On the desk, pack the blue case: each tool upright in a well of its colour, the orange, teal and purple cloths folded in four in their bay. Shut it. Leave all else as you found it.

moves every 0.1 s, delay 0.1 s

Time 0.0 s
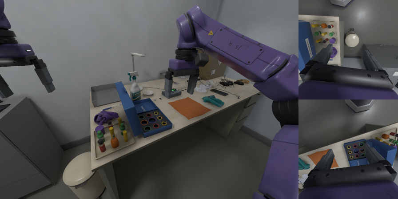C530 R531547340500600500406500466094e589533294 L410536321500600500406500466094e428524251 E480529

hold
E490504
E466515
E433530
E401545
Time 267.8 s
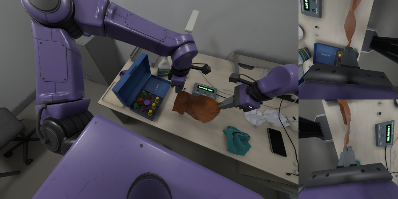C563 R585608297481598509540500592002e616528215 L538608316519598492460500408002e447531324 E525562

hold
hold
hold
hold
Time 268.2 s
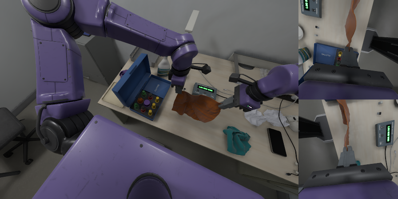C563 R585608297481598509540500592002e616528215 L538608316519598492460500408002e447531324 E525562

hold
hold
hold
hold
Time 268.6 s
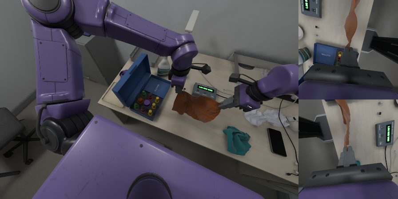C563 R585608297481598509540500592002e616528215 L538608316519598492460500408002e447531324 E525562

hold
hold
hold
hold
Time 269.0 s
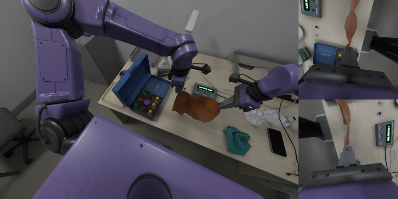C563 R585608297481598509540500592002e616528215 L538608316519598492460500408002e447531324 E525562

hold
hold
hold
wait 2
Re507510500
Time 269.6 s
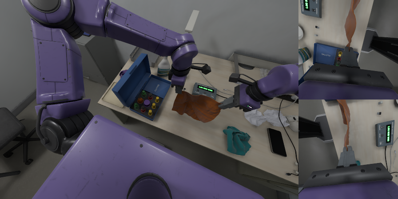C563 R585608297481598509540500592002e616528215 L538608316519598492460500408002e447531324 E525562

Re516523499
Re523535499
Re524540499
R501500500500500500500e522541500
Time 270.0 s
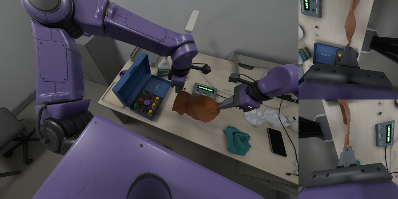C563 R584608297481598508539500592002e620533215 L538608316519598492460500408002e447531324 E525562

Re519540501
R500499500e516538502
Re513536503
Re511535503
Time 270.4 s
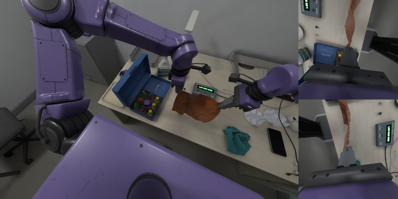C563 R584608297481598508539500592002e626546215 L538608316519598492460500408002e447531324 E525562

Re509533503
Re507528502
hold
hold
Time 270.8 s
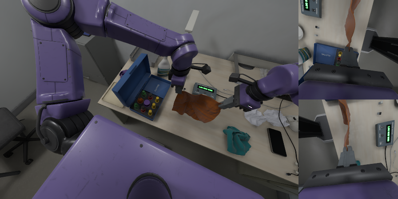C563 R585608296481598508540500592002e630557216 L538608316519598492460500408002e447531324 E525562

hold
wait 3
R500501499 L500501499
R500504497 L500504497
R502510492 L500510492
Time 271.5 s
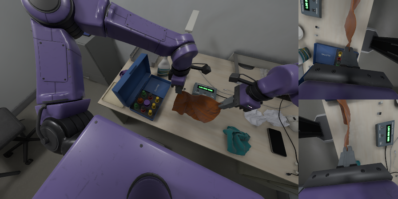C563 R585608296481598508540500592002e630559216 L538608316519598492460500408002e447531324 E525562

R503517486 L501517488
R505523483 L501523485
R505527484 L502527486
R506530493 L504530494
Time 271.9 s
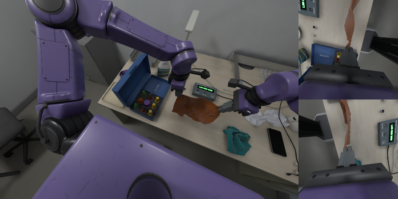C563 R586613293481598508540500592002e631561212 L539612313519598492460500408002e449532324 E525562

R507531503 L506530504
R509529515 L508529515
R511526523 L510526524
R512523528 L511524528
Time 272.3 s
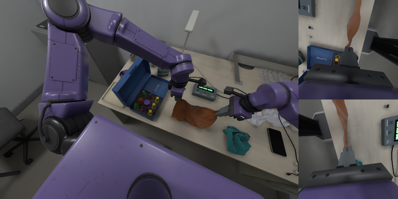C563 R588622293481598508540500592002e631564211 L540622313519598492460500408002e453535327 E525562

R512522529 L512522529
R512522530 L512522530
R513522530e497507526 L512522530e515516505
R512523529 L512523529
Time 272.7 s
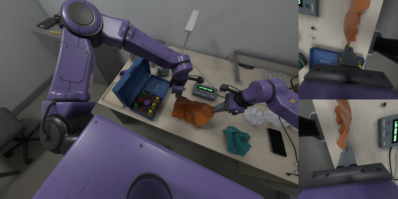C563 R592630302481598508540500592002e631565219 L544630322519598491460500408002e457541329 E525562

R512524528 L512524528
R512525528 L512525528
R511525527 L512525528
R511524526 L511524526
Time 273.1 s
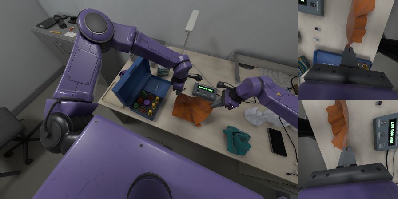C563 R596637311481598508540501592002e629567228 L548637331519598491460499408002e462547331 E525562

R510521523 L510521523
R507515517 L507516517
R504509510 L504510510
R502504505
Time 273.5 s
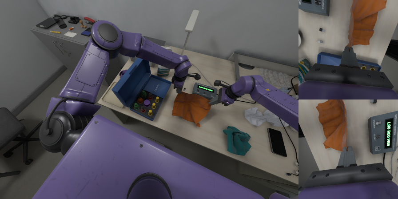C563 R599645319481598508540501592002e628570235 L551645339519598491460499408002e466554332 E525562

hold
hold
hold
hold
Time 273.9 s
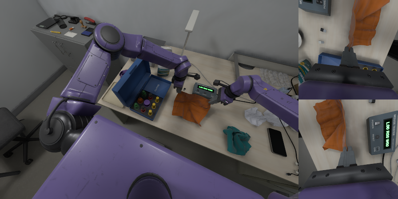C563 R600646320481598508540500592002e627570236 L552646340519598492460500408002e467555332 E525562

hold
hold
hold
hold
R500500501 L501500502
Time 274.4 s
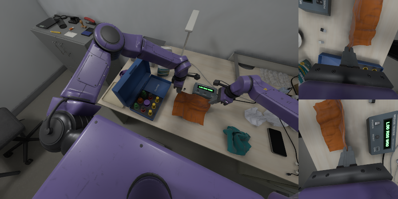C563 R600646320481598508540500592002e627570236 L552646340519598492460500408002e467555332 E525562

R501501503 L501500504
R503501508 L503501508
R506502513 L505502513
R507503517 L507503516
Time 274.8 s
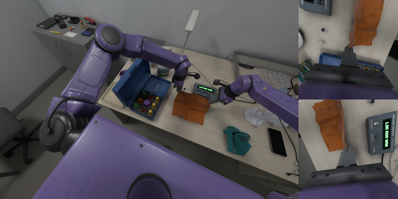C563 R600646322481598508540500592002e627570237 L553646342519598492460500408002e467556332 E525562

R508503517 L507503517
R506502514 L506503514
R504501509 L504501510
hold
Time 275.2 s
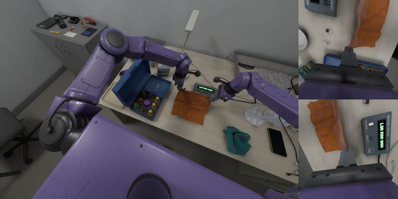C563 R603647326481598508540500592002e625571242 L555647347519598491460500408002e470558332 E525562

R501500502
hold
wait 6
R500500499 L500500499501500500500
R500501497502500499500 L500501497502500499500
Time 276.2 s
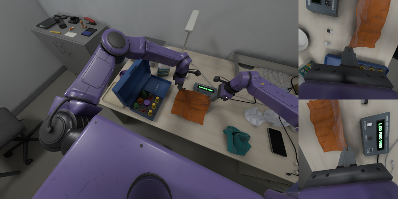C563 R603647327481598508540500592002e625571243 L555647348519598492460500408002e471559332 E525562

R500503491505500498500 L500504491505500498500
R499506485508499497500 L499506484508499497500
R499508479511499495500 L499508478511499496500
R499510476513499495500 L499509473513499495500
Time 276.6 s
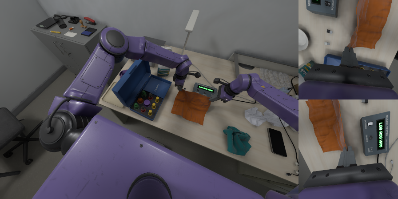C563 R603648325483598512539495592002e626571239 L555648346521598496461505408002e470558331 E525562

R498511475514499494500 L499511472514499494500e509476490
R497513475515499494500 L498513472514499493500
R495515476515499494500 L496514475515500493500
R494516478516500494500 L494516477515500494500
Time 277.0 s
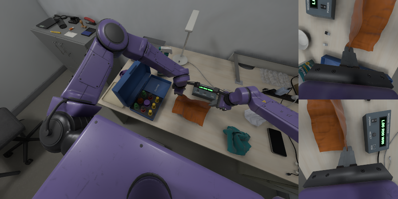C563 R603652318489596527537479590002e630573226 L555652337527596512463521410002e472551329 E525562

R492517480516500494500 L492517479516500494500
R492517481516500494500 L492518479516500494500
R491518481516500494500 L492519480516500493500
R491518481516500494500 L493518480516500493500
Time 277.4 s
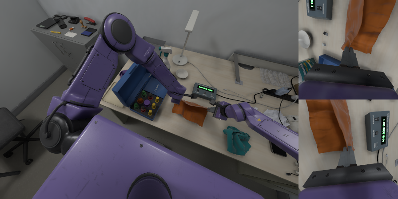C563 R601657311496590543535461585002e631576215 L552657330533590528464539415002e478546324 E525562

R492519482516500494500 L494519481515500492500
R492520482516500494500 L494520481515500492500
R493521483515500494500 L493521481515500493500
R493521484515500494500 L493521480515500493500
